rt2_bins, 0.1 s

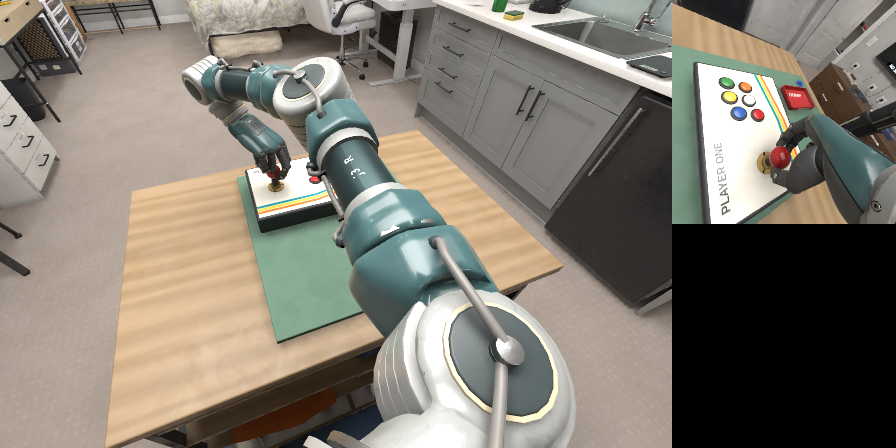R 540 -468 115, 0 0 -100, -99 -16 0, 28, tips 15 24 124, 24 68 125, 6 66 125, -10 40 66, -21 40 59. Head -56 47. Camera 98 -71 556, 37 -56 -74, -83 -55 0

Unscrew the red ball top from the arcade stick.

0 128 128 128 128 128 142 220 128 130 127 127 128 127 128 127 127 128 128 128 128 128 127 128 128
